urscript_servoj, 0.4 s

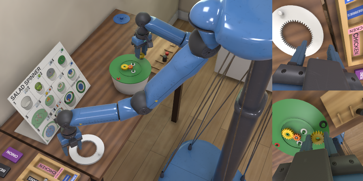R joints -19 13 103 -1 -113 43, 485 -80 170, 4 0 -100, -41 -91 -2, 33. L joints 36 30 56 0 -86 114, 509 521 57, 1 0 -100, 51 86 0, 56. Torso joints 832. Base. Camera -179 1187 1458, 32 -59 -74, -88 -48 0
servoj([-0.3272, 0.2219, 1.7924, -0.0099, -1.9773, 0.7467]) # right
rq_move(165) # right
servoj([0.6204, 0.5193, 0.9813, 0.0036, -1.4970, 1.9865]) # left
rq_move(103) # left
set_torso([0.832])
set_base([0.000, 0.000, 0.0000])

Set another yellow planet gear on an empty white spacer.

servoj([-0.4930, 0.3067, 1.6274, -0.0032, -1.9272, 0.8884]) # right
rq_move(192) # right
servoj([0.6199, 0.5162, 0.9885, 0.0039, -1.5004, 1.9870]) # left
